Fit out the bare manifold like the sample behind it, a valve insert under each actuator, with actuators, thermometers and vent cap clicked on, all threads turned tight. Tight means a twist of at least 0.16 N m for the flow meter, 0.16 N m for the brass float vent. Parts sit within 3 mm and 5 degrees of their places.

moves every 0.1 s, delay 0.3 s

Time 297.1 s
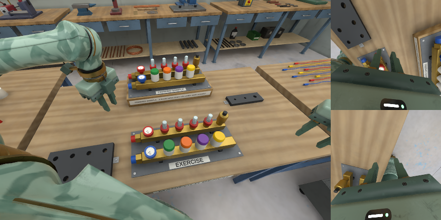C550 R614592299500600500567500425045e629534229 L449584329500600500542500591026e380534304 E524550

done
